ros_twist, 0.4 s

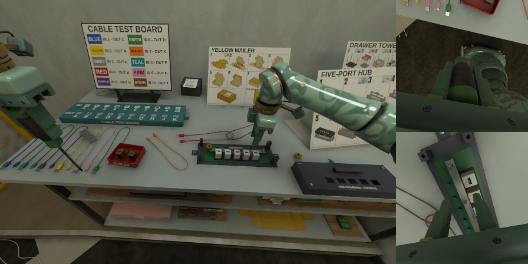R 557 -179 94, 0 0 -100, -99 14 0, 34. L 382 322 264, 0 0 -100, -2 -100 0, 29. Base. Camera 175 4 466, 74 4 -68, 5 -100 0

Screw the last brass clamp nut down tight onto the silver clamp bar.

right_twist: {linear: {x: -0.007, y: -0.247, z: -0.005}, angular: {x: 0.00, y: -0.01, z: 1.65}}
right_gripper: {position: 0.034}
left_twist: {linear: {x: 0.000, y: 0.000, z: 0.000}, angular: {x: 0.00, y: 0.00, z: 0.00}}
left_gripper: {position: 0.019}
cmd_vel: {linear: {x: 0.000, y: 0.000}, angular: {z: 0.000}}
